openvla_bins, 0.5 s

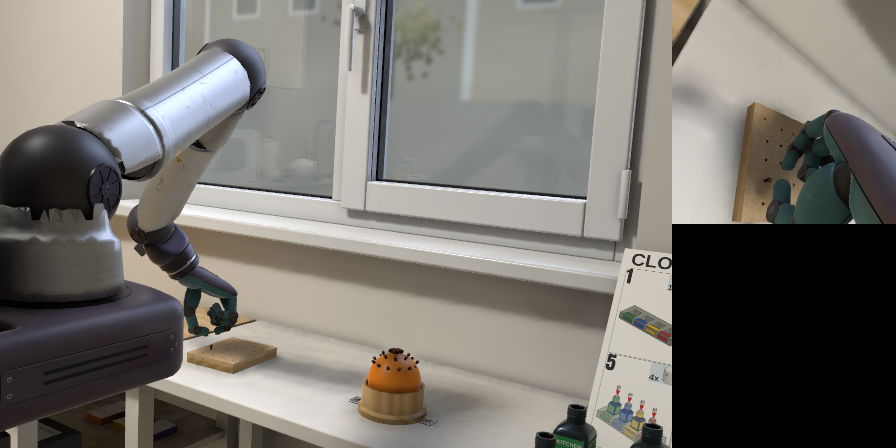R -220 203 1295, 5 100 -2, 80 -3 60, 2, tips 18 34 106, 19 60 108, 6 43 74, -10 40 66, -22 39 59. Base. Camera 410, 5 -99 -12

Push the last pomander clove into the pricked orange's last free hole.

128 132 129 127 128 128 6 128 128 128 128 128 128 128 128 128 128 128 128 128 128 128 128 128 128
